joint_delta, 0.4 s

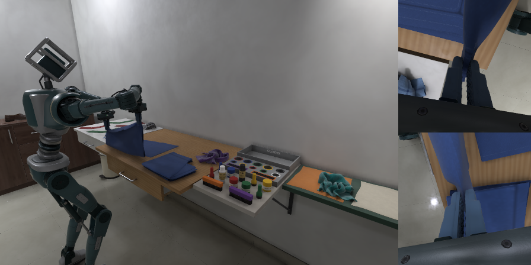R joints 109 61 -99 112 -78 93 -41, 414 -267 1083, 1 1 -100, 100 4 1, 5. L joints 99 44 -107 115 -88 78 -18, 404 166 974, -1 1 -100, -100 -4 1, 8. Torso joints 439. Base. Camera -343 -1420 1403, 73 62 -29, 64 -77 -1

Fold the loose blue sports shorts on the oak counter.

R511575511592504517549495 L499492503542492501525496 B528495528
